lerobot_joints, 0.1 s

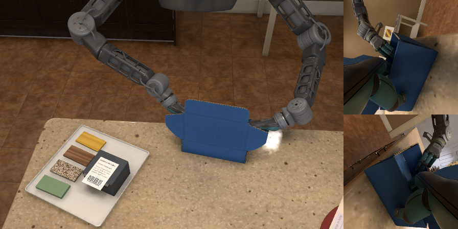R joints 70 37 -101 99 49 -26 -17, 537 -22 38, 50 0 -87, 2 100 1, 4, tips 16 41 123, 24 61 124, 7 59 124, -10 43 56. L joints 32 46 -43 78 115 -56 -125, 583 219 45, 55 -35 -76, 33 92 -19, 14, tips 16 -43 121, 23 -74 125, 7 -70 125, -10 -41 59. Torso joints 484. Base. Camera 1453 26 1150, -67 -7 -74, -8 100 -2
{"right_j1.pos": 69.7, "right_j2.pos": 36.8, "right_j3.pos": -101.0, "right_j4.pos": 99.1, "right_j5.pos": 49.1, "right_j6.pos": -25.9, "right_j7.pos": -16.6, "right_grip.pos": 4, "right_thumb_x.pos": 16.1, "right_thumb_y.pos": 41.2, "right_thumb_z.pos": 123.1, "right_index_x.pos": 24.1, "right_index_y.pos": 61.4, "right_index_z.pos": 123.8, "right_middle_x.pos": 6.9, "right_middle_y.pos": 58.9, "right_middle_z.pos": 123.5, "right_ring_x.pos": -10.4, "right_ring_y.pos": 43.0, "right_ring_z.pos": 55.6, "left_j1.pos": 32.4, "left_j2.pos": 46.2, "left_j3.pos": -43.5, "left_j4.pos": 78.1, "left_j5.pos": 114.9, "left_j6.pos": -55.8, "left_j7.pos": -125.4, "left_grip.pos": 15, "left_thumb_x.pos": 16.1, "left_thumb_y.pos": -43.1, "left_thumb_z.pos": 120.7, "left_index_x.pos": 23.1, "left_index_y.pos": -73.9, "left_index_z.pos": 124.9, "left_middle_x.pos": 6.6, "left_middle_y.pos": -70.4, "left_middle_z.pos": 124.5, "left_ring_x.pos": -10.1, "left_ring_y.pos": -40.6, "left_ring_z.pos": 59.1, "t1.pos": 484.4, "forward.pos": 0.0, "left.pos": 0.0, "turn_left.pos": 0.0}

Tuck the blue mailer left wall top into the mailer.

{"right_j1.pos": 69.5, "right_j2.pos": 36.7, "right_j3.pos": -101.3, "right_j4.pos": 98.7, "right_j5.pos": 49.2, "right_j6.pos": -25.7, "right_j7.pos": -16.8, "right_grip.pos": 0, "right_thumb_x.pos": 15.5, "right_thumb_y.pos": 59.5, "right_thumb_z.pos": 115.6, "right_index_x.pos": 22.8, "right_index_y.pos": 52.8, "right_index_z.pos": 120.9, "right_middle_x.pos": 5.7, "right_middle_y.pos": 45.6, "right_middle_z.pos": 116.9, "right_ring_x.pos": -10.4, "right_ring_y.pos": 43.0, "right_ring_z.pos": 55.7, "left_j1.pos": 32.4, "left_j2.pos": 46.5, "left_j3.pos": -44.0, "left_j4.pos": 79.4, "left_j5.pos": 113.8, "left_j6.pos": -54.4, "left_j7.pos": -123.9, "left_grip.pos": 0, "left_thumb_x.pos": 19.9, "left_thumb_y.pos": -69.6, "left_thumb_z.pos": 106.2, "left_index_x.pos": 21.9, "left_index_y.pos": -60.0, "left_index_z.pos": 121.6, "left_middle_x.pos": 5.9, "left_middle_y.pos": -54.0, "left_middle_z.pos": 117.9, "left_ring_x.pos": -10.1, "left_ring_y.pos": -41.0, "left_ring_z.pos": 58.1, "t1.pos": 484.1, "forward.pos": 0.0, "left.pos": 0.0, "turn_left.pos": 0.0}
